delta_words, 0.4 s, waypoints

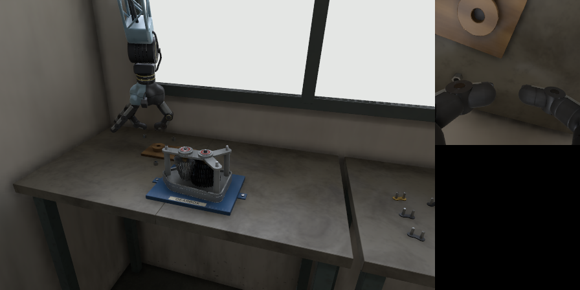R -237 402 980, -3 99 12, -100 -2 -4, 24, tips 0 -25 158, 30 123 159, 0 22 160, -30 125 157. Camera 463, 0 43 90, 100 -1 0

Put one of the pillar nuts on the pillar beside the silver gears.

R left 37 down 20 away 53 tipaway 1 ccw 19 tipleft 1 close 1t500501500i500502498m500500500r500500500
